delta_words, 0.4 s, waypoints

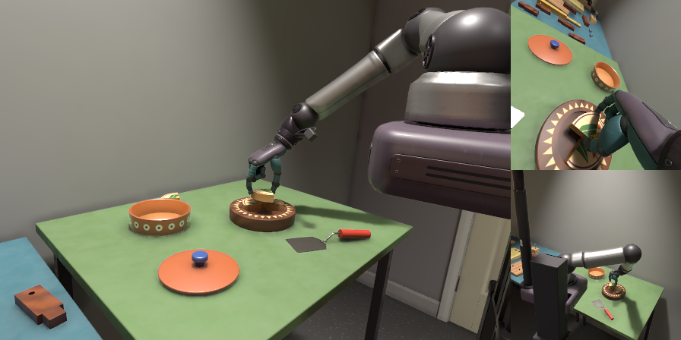R 35 262 852, -1 100 0, -95 -1 -32, 33, tips 15 14 124, 15 78 125, 6 45 62, -10 43 56, -22 41 51. Base. Camera 354, 2 24 97, 100 -7 0

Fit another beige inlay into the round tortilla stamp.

R left 12 down 10 near 11 ccw 2 close 15t501515498i502485498m500500500r500500500l500500500 B500500500
